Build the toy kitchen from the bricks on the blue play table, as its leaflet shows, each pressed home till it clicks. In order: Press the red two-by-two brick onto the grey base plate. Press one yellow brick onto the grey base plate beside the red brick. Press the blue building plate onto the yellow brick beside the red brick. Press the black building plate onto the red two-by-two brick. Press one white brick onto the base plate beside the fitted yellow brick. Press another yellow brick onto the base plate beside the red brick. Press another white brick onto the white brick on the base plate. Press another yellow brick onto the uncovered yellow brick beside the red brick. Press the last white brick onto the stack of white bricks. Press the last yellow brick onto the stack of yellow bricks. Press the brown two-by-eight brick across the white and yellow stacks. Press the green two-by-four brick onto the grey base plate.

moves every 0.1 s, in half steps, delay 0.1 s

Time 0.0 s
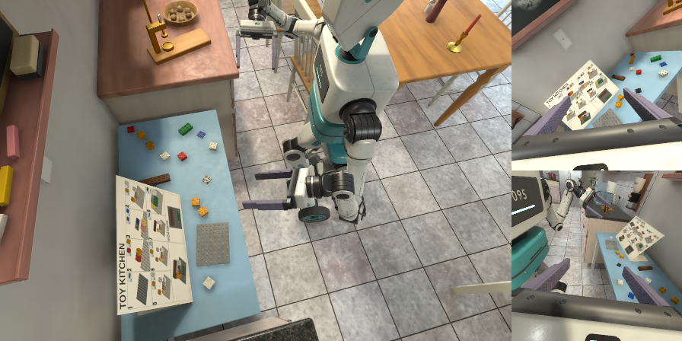C564 R508692458500545411400495498128e553712551 L504691328407537509526543586128e597735327

hold
R500496500 L500494500
R500482500e500482500 L500482500e500482500
R500466500e500464500 L500468500e503466503
R500454500e498456501 L500454500e499456498
R500450500e494454499 L500450500e495452491
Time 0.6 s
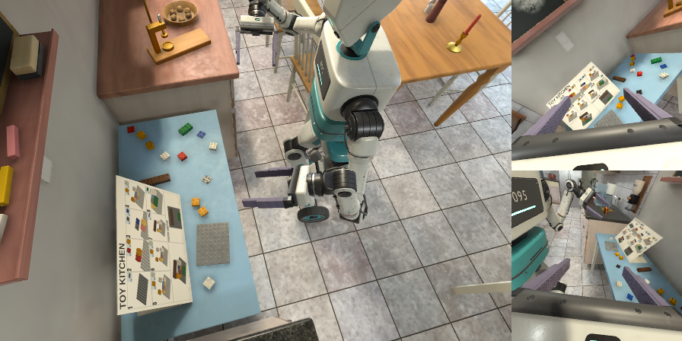C564 R509686458500545411400495498128e553708551 L504686328407537509526543586128e596731326

R500454500e497456500 L500454500e498454494
R500458500e500458500 L500456500e499458498
R500460500e500460500 L500458500e500460500
R500460500e500460500 L500462500e501462502
R500470500e506466501 L500472500e506468511
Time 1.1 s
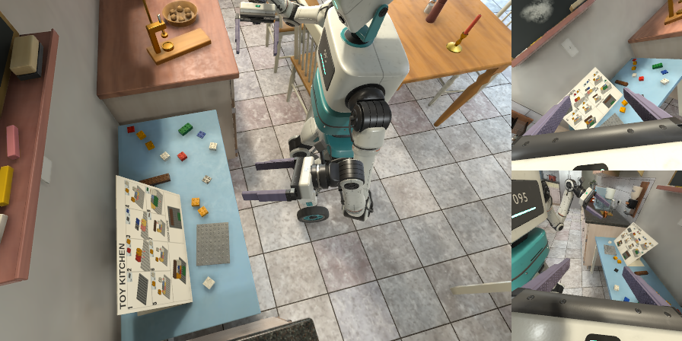C564 R509674458500545411400495498128e552696551 L504673328407537509526543586128e596718325

R500484500e508478501 L500484500e507482515
L500496500
hold
hold
hold
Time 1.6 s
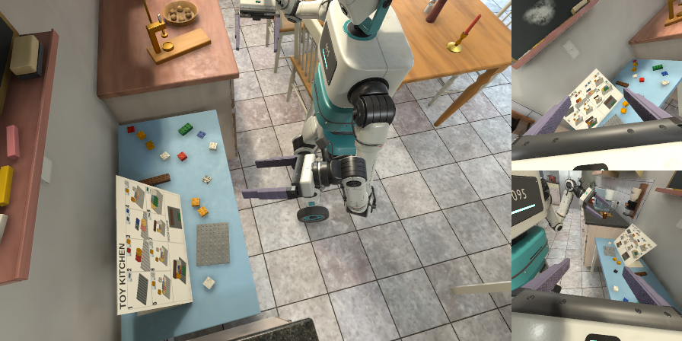C564 R508671458500545411400495498128e554691551 L504670328407537509526543586128e597714327

hold
B500500503
B501500510
R500500500 B501500519
B502500528
L502500499 B502500537
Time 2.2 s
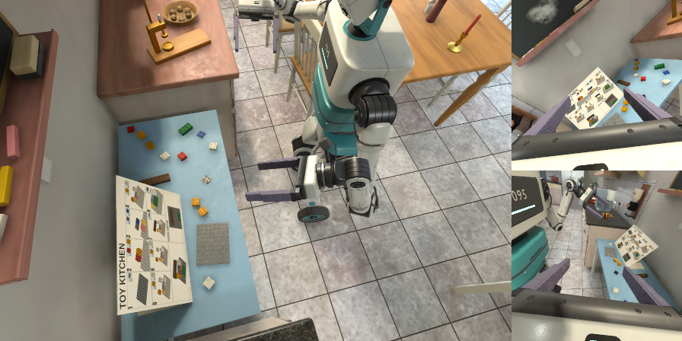C564 R508671455502545411400495495128e550691549 L506670325407537507523543587128e599714327

R499500498 B503500544
L502500499 B503500551
B503500558
L502500499 B504500564
B504501569
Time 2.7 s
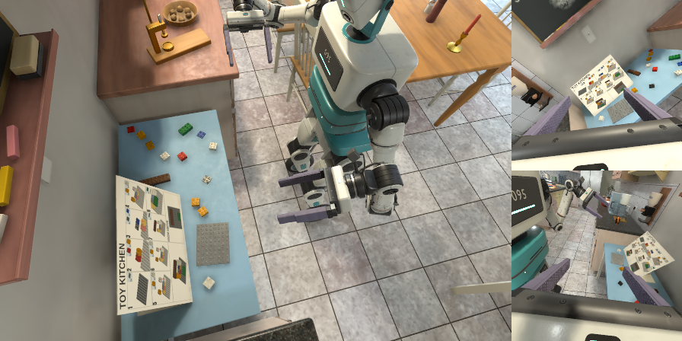C564 R503671438518545413403496478128e528691538 L526670310407537490508543590128e617714328

B504501573
R502500499 B505500576
L502500499 B505500579
B505500581
B505500581
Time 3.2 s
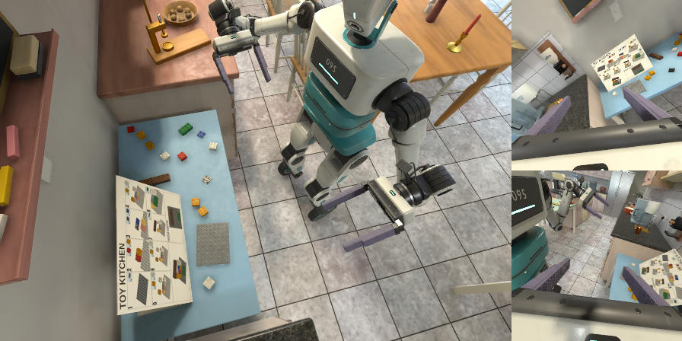C564 R504671410542545421413496451128e500691513 L561670293414537465482543588128e643714336

R502498499 B505500580
B505501579
B504501577
R500500500 B504501574
B504500570
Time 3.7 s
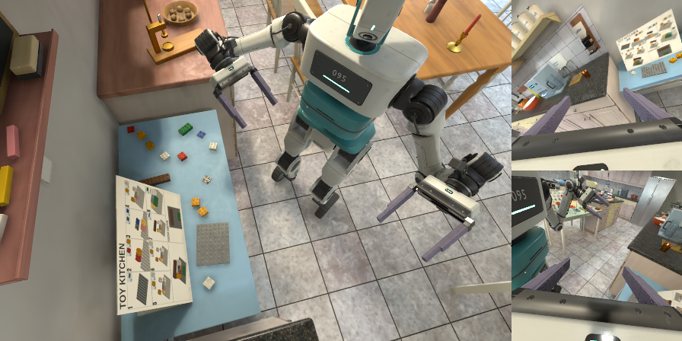C564 R513671381564545438432496427128e478691478 L603670287429537440456543579128e668714353

B504500565
L497500500 B504500560
B503500553
B503500546
R498500501 B502500538
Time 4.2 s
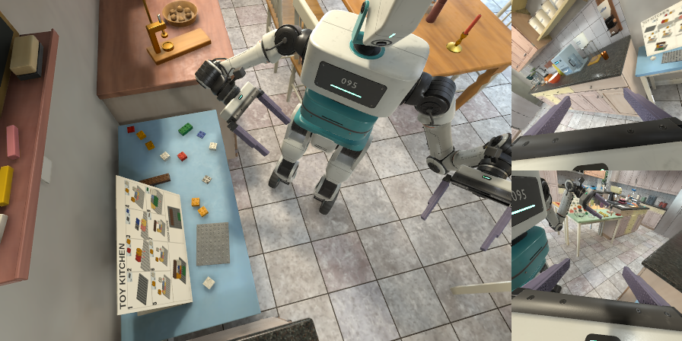C564 R526671361577545455451496413128e469691446 L636670291445537425439543566128e684714371

B502500530
B501500522
L497500500 B501500513
R498500501 B502500505
B511500500
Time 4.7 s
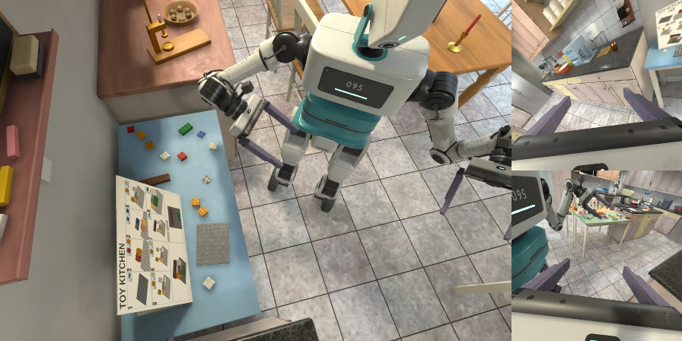C564 R533671353581545463461495408128e467691432 L649670296453537420432543559128e689714380

L499500498 B525500499
B540500500
B549500500
B550500500
B544500500
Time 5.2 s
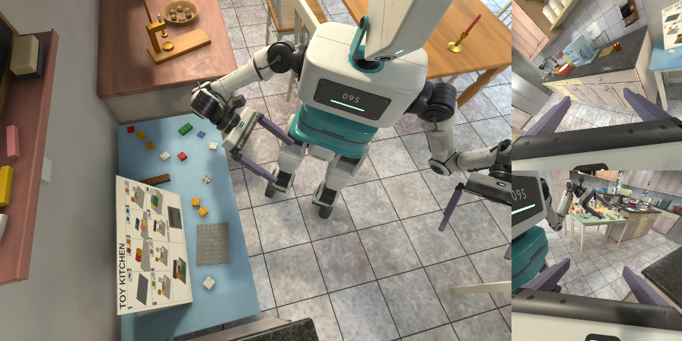C564 R527671339581545463460495408128e461691418 L643670281453537420432543559128e683714365

B531500500
B514500500
B503500494
B502500479
R498500501 B506500462
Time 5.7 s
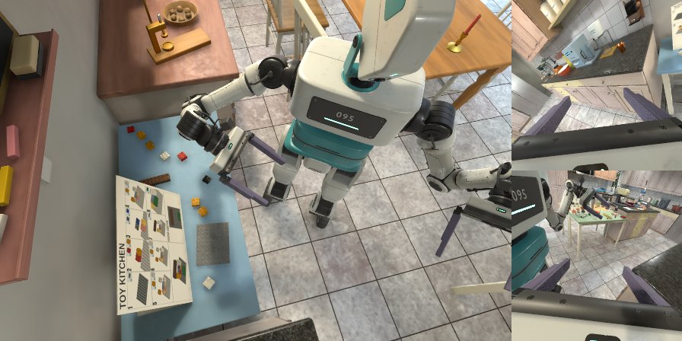C564 R521671326581545463460496408128e456692406 L637670267453537420432543560128e677714351

L495502497 B510500448
R497500500 L496500498 B512499439
B513499434
R498500501 B513499435
L499500498 B512500441
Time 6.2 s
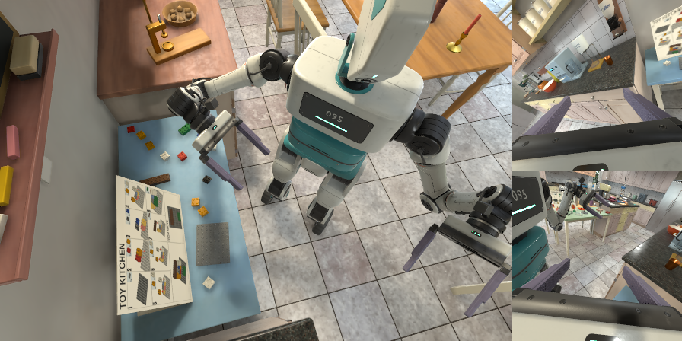C564 R505671336572545447443495418128e457691426 L607670255438537431446543572128e663714329

L500500500 B509500452
B506500467
R503500500 B503500484
R503500497 L506500501
hold
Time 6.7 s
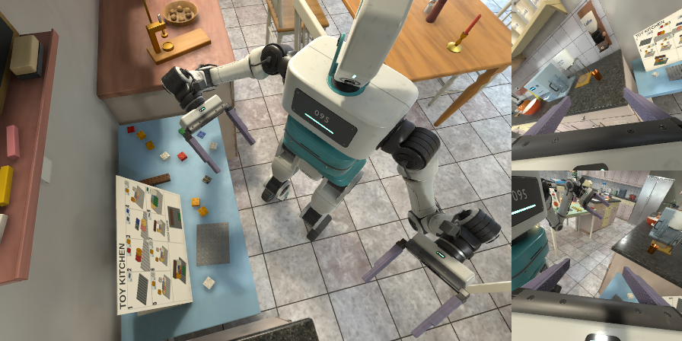C564 R494671345563545436430495428128e461691442 L582670249428537441458543579128e649714313

hold
hold
R491508508500506500500
R478518515501512502500
R461534529504520502500
